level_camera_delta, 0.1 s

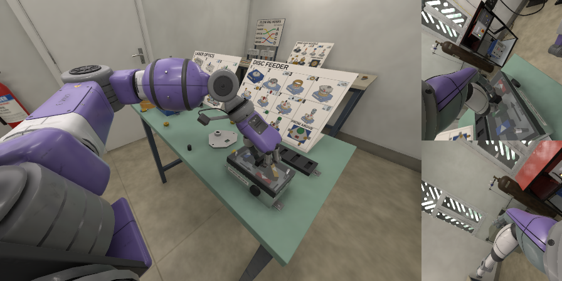R 453 -120 -91, 55 -5 83, 83 11 -54, 96, tips 15 -12 123, 21 106 124, 4 106 125, -13 107 122. L 141 285 286, 29 94 20, -64 4 77, 10, tips 14 -33 124, 23 -58 125, 6 -59 125, -10 -43 56. Base. Head 49 37. Camera 375, 0 61 79, 100 0 0

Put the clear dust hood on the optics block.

R500500500 L500502500500500500506t500504500i500495500m500495500r500501501 B500500500
